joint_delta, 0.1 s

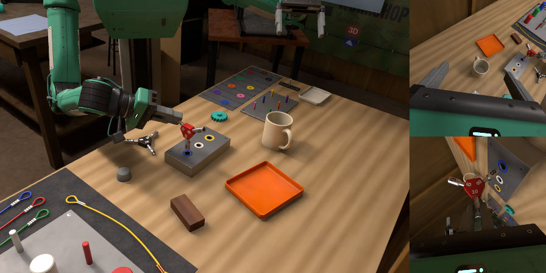R joints 30 4 -19 93 -105 82 59, 602 40 954, 2 94 -35, -40 -31 -86, 13. L joints -10 69 38 135 -104 75 18, 480 420 1137, 75 -20 -63, -27 -96 0, 110. Torso joints 637. Camera 1330 -94 1429, -78 23 -58, 24 97 6

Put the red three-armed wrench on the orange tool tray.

R516499489489493503489487
